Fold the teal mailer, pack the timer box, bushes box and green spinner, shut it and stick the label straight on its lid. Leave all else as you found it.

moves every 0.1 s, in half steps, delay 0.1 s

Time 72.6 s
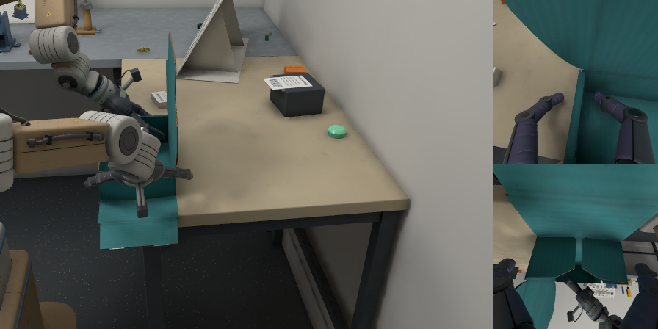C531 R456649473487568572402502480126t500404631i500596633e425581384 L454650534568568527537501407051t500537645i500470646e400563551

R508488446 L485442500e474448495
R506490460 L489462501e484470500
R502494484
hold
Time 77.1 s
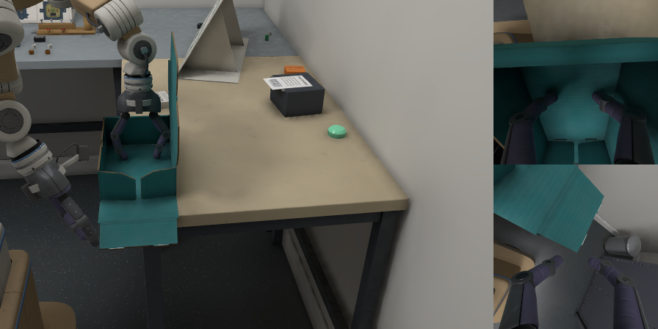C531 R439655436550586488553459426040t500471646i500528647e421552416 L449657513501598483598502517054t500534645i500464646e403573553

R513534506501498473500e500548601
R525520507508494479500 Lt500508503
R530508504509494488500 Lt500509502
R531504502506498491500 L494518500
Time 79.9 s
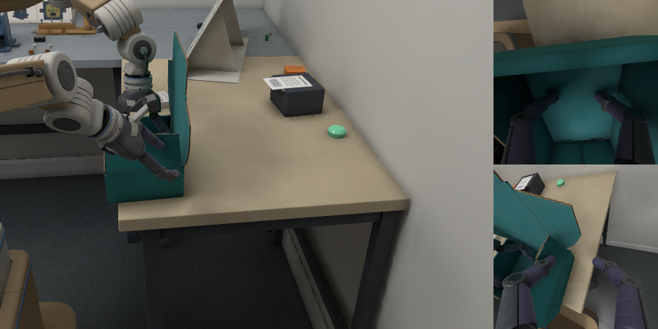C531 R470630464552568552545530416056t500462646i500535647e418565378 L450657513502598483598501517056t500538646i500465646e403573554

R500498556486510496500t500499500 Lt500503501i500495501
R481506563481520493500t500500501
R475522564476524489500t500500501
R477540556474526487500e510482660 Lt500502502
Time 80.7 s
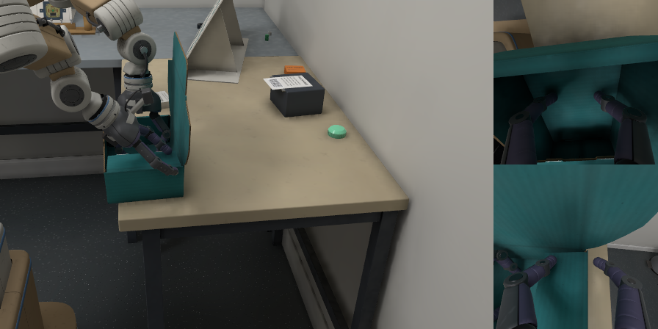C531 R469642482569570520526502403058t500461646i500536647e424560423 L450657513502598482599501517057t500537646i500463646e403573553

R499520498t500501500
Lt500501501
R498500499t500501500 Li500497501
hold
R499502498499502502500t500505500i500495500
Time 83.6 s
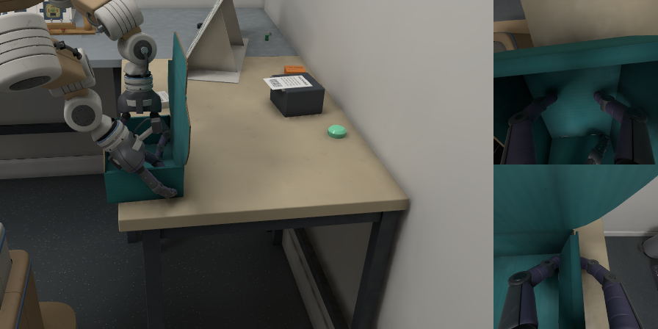C531 R470655478564577509514500401019t500471645i500506645e426568429 L450657513502598482599501517057t500536646i500463646e403573554

Rt500524490i500459468
Lt500500501i500501501
R496492509501502496500t500516494i500466476
R496492509503504490500t500512496i500472481 Lt500500501i500502501
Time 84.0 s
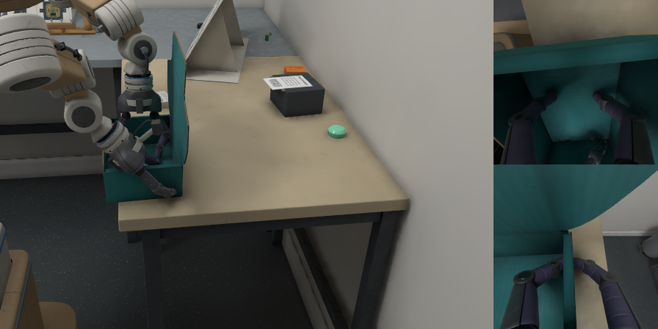C531 R470656477564577509514499401003t500481643i500500644e426569429 L450657513502599483598501517056t500535646i500462647e403573554

R494492509504506486500t500509497i500475484 L490516499498502506500t500500501
R494494509505508483500t500507498i500478487 Lt500501501
R495496511504506485500t500506498i500480488 Li500502500
R496500509503504490500t500505499i500481489
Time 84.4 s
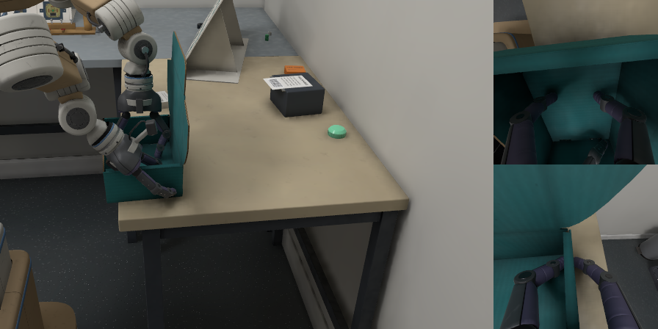C531 R470655477570571507510500400004t500480644i500501645e426570433 L450657513501598483598502517056t500536646i500463647e403573553

R496504509t500504499i500482489
R496510509501500498500t500503499i500482490
R496514509i500483490
R496518509t500505498i500483491
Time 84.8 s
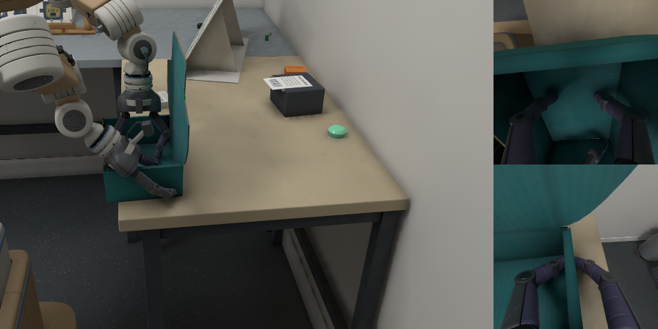C531 R470656477572569506508500400005t500480644i500501645e425571435 L449657513501599483598502517056t500537646i500464647e403573553

R496520509i500484491
Rt500504498
Rt500504499
hold
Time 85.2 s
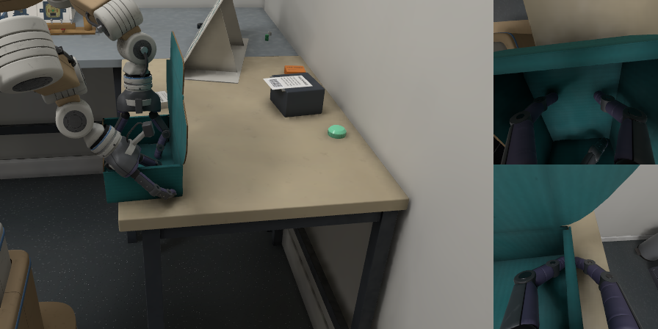C531 R470656477572569506508500400004t500480644i500501645e425571434 L449657513501598483598502517056t500537646i500464647e403573553

hold
Lt500499501
Rt500503499i500484492
hold
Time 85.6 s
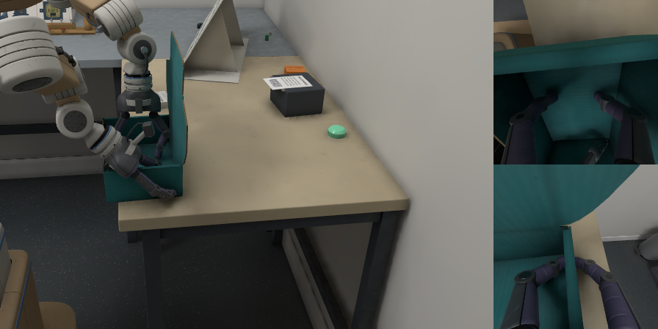C531 R470656477572570506508500400005t500480644i500502645e426572434 L449657513501598483598502517056t500537646i500464647e403573553

hold
R496514507 L494500500
R496510507 L496486501499500502500
R496506507 L505476505502494484500
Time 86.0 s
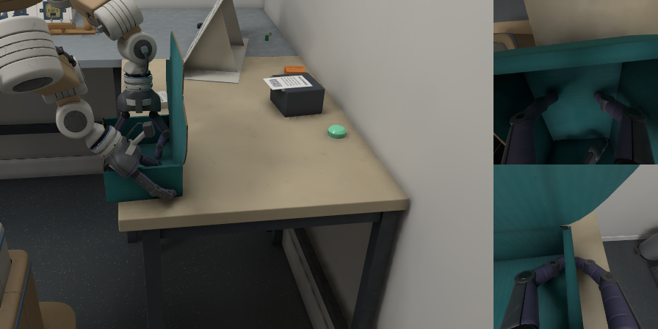C531 R470656477571570506508500400005t500480644i500502645e425572434 L449656513501599483598502517056t500537646i500464647e403573553

R497502505 L515470512504486462500i500499500
R497500503t500508498i500484492 L519472515504482453500t500501499
R499498504 L521480514503484457500
R511498511501502496500i500483491 L526488517502494476500
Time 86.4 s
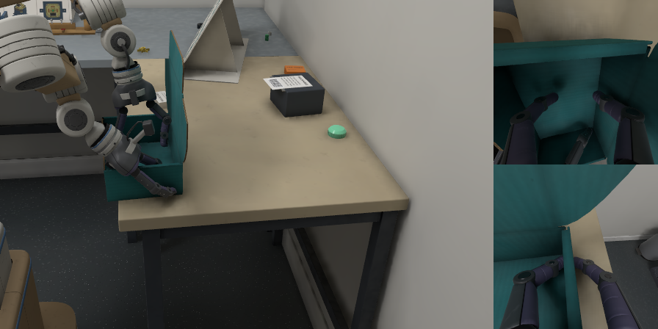C531 R470656478572570506508500400005t500479644i500500645e425571435 L454652516527595487594477527055t500536647i500464647e401570563

R523498521501504496500 L535494524
R532498527501504496500 L540498529501504498500
R532498527501502496500 L537498531500504500500t500501500
R530498527501502496500 L536498528500506500500
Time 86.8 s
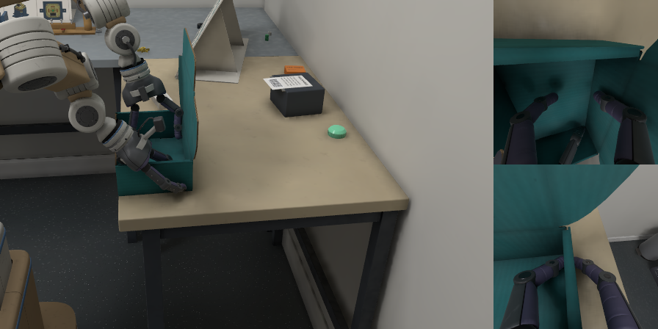C531 R475656482572569504505500400004t500479644i500500645e424573438 L460651520534593488592470527056t500536646i500464647e400570566

R529498524501502496500 L535498526
R522498518501502496500e498522514 L526498519
R512498509e503520505 L512498509500502500500
R501500502e505518495 L501498502
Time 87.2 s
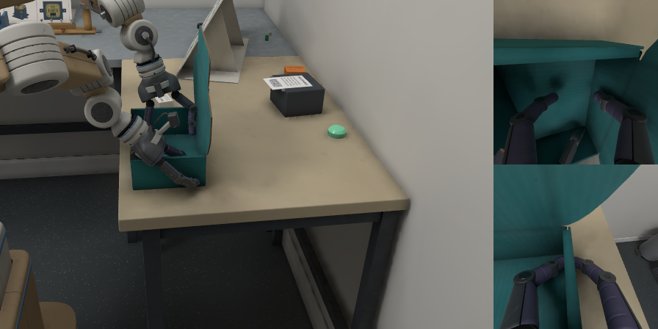C531 R481656487572569502503499400004t500479644i500499645e423576442 L468651526533593487592470524056t500537646i500464647e401571565

Re502508499
Rt500507498i500485492
Rt500508498i500484491
hold
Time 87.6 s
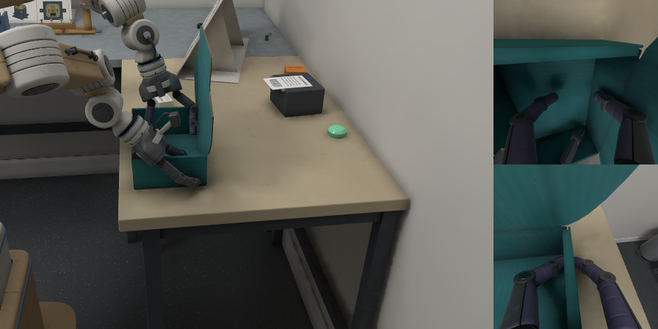C531 R481656487572569502503500400005t500478645i500499645e424577442 L468651526533593487593470524056t500537646i500464647e401571565

Rt500508497
hold
L499498498
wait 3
Rt500504499i500491496
Rt500500501i500499500
Rt500498500i500502500 Lt500499500
Rt500496500i500504500
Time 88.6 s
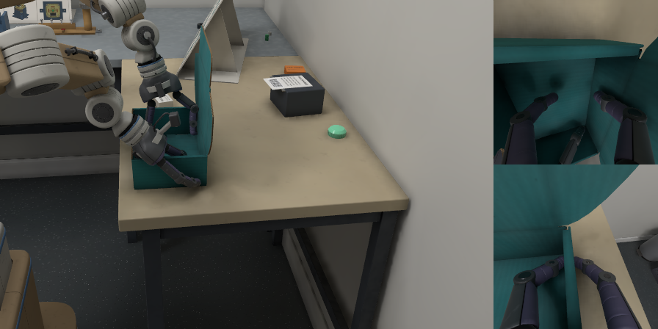C531 R481656487572569502503500400006t500478645i500500646e424577442 L468651526533593487593470524056t500537646i500464647e401571565

Rt500492500i500513500
Rt500492501i500522500
Rt500497501i500517500
Rt500503501i500509501
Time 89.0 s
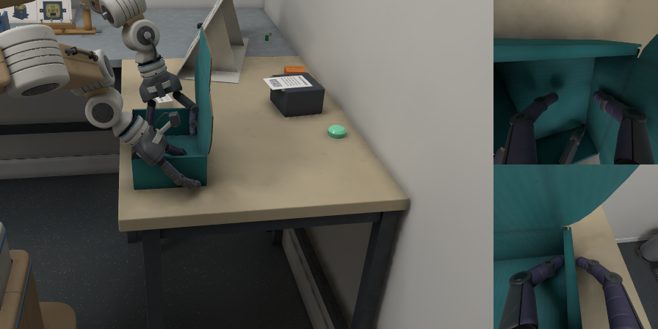C531 R481656487573569502503500400025t500471645i500512646e424577442 L468651526533593487593470524055t500536646i500464647e401571565

R495494497501500498500t500507500 L496490499
R491482496t500508500 L492476498
R485464496 L486458496
R477448494 L476442496
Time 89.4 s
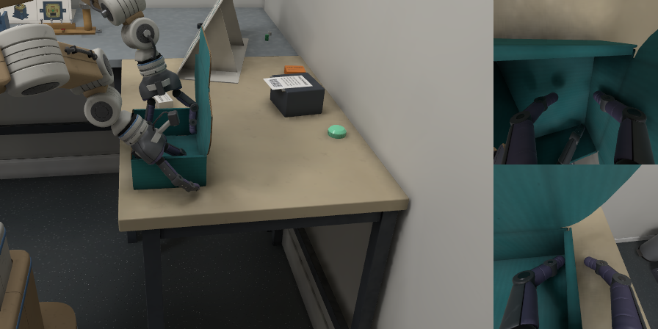C531 R481655487573569502503500400028t500476646i500521647e424576442 L468649526533593487593470524055t500536646i500464647e401570565

R465438493 L470438494
R455430492e485446494 L467444493
R453436492e477440502 L474462495
R459448491e472440505 L486482498500500500500
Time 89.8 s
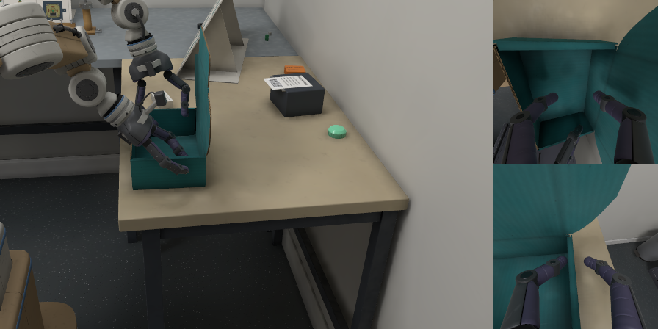C531 R476645486573568503504500400026t500479646i500521647e422566440 L464639525534593487592470524055t500536646i500464647e398563568

R473466493e478458505 L496494499
hold
hold
hold
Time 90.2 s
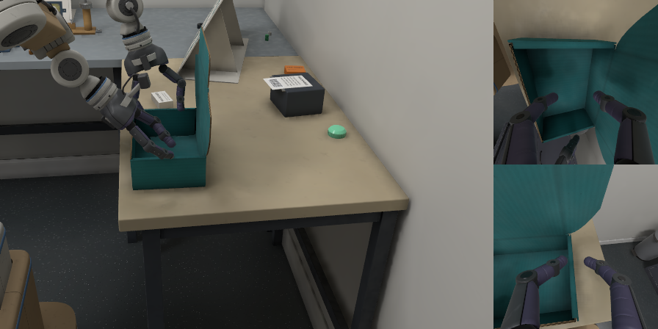C531 R469635485573568503503500400026t500479646i500521647e417557441 L462635525534593486592470524055t500536646i500464647e397562568

hold
R496496499
R497496497502502501500 L497494503502502499500t500506500i500494500
R492492490510510509500e496486493 L492480523511512499500t500518500i500483500
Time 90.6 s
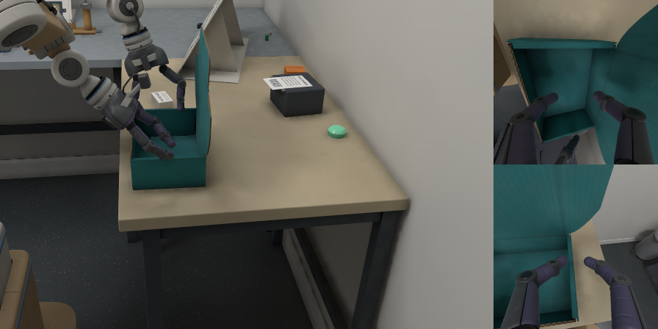C531 R468635485573568502503500400026t500479646i500521647e417557441 L462635525534593487593470523056t500536646i500464647e397562568

R488486482519520515500e495476480 L488466546524524496500t500519500i500482500
R484480475527532524500 L482450570535534495500
R480478468534540530500 L479446586543542493500
R481476464535542532500e510482439 L479456594548546492500
